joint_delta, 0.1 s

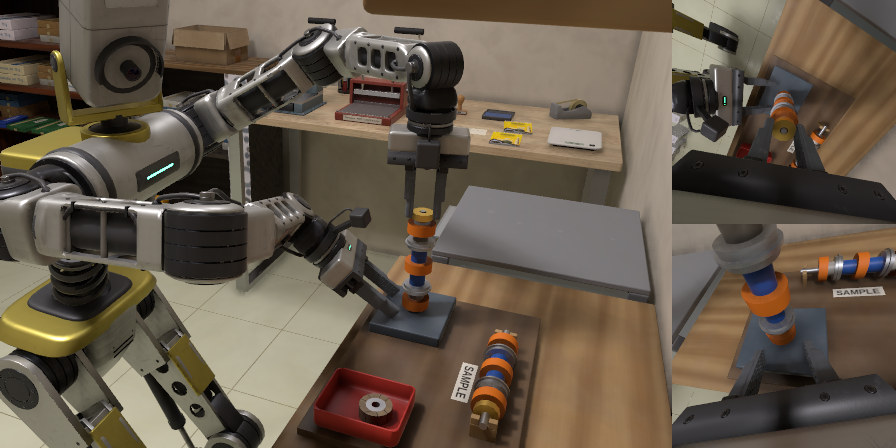R joints 98 12 -108 111 -141 75 102, 484 43 45, 76 16 -63, 21 -98 0, 54. L joints 123 6 -115 56 -52 93 143, 523 50 203, 1 0 -100, 99 16 1, 29. Torso joints 333. Base. Camera 648 -786 554, -27 87 -41, 95 31 2

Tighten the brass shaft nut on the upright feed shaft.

R495500496494507493496500 L479507541495463517235490 B500500500
